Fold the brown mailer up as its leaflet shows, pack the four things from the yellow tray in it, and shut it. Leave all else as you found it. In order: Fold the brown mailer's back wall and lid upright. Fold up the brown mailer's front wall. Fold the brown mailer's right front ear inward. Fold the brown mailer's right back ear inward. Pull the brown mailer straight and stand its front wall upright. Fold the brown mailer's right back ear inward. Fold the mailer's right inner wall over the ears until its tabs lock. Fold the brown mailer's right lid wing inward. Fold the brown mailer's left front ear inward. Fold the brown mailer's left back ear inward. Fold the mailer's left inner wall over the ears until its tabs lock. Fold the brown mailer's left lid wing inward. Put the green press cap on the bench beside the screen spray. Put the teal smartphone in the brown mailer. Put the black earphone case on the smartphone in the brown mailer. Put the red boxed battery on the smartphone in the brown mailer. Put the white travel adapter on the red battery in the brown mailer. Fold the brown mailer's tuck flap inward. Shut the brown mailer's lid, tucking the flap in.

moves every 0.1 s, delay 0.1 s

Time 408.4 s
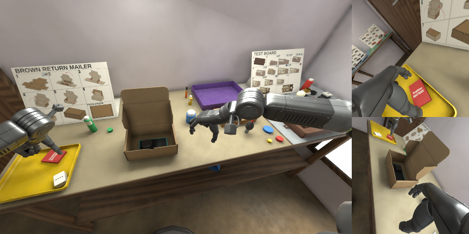C544 R528606337500600500415500553074t515502624i524591626m506591625r490540566l478539559e619548291 L370623326500600500600500491087t514504624i524402625m507402625r490460566l478461560e371568248

L500514499500499500500
L500517499
L501515500
L501513499
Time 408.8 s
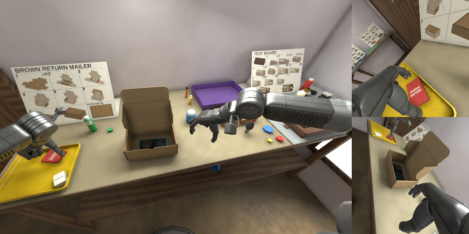C544 R528606337500600500415500553074t515502624i524591626m506591625r490540566l478539559e619548291 L370628326500600500600500492087t514504624i524402625m507402625r490460566l478461560e371569248

L500511499
L500508499
L500506499
hold
